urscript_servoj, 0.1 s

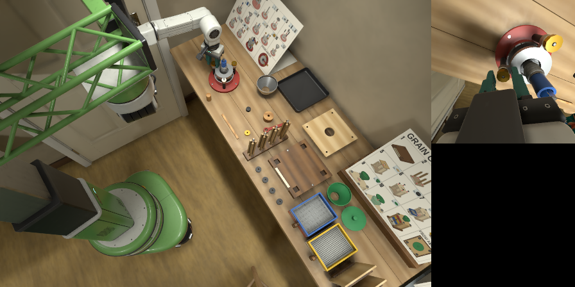R joints -76 69 95 86 -69 -84 -38, 763 227 102, 0 0 -100, 44 -90 0, 35. Torso joints 510. Base. Camera 295 -491 1203, 19 32 -93, 80 -60 -4
servoj([-1.3222, 1.2021, 1.6588, 1.4998, -1.2077, -1.4639, -0.6670])
rq_move(159)
set_torso([0.510])
set_base([0.000, 0.000, 0.0000])

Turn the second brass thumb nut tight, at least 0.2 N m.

servoj([-1.3283, 1.1609, 1.6119, 1.5023, -1.1651, -1.5064, -1.1323])
set_base([0.000, 0.000, 0.0001])
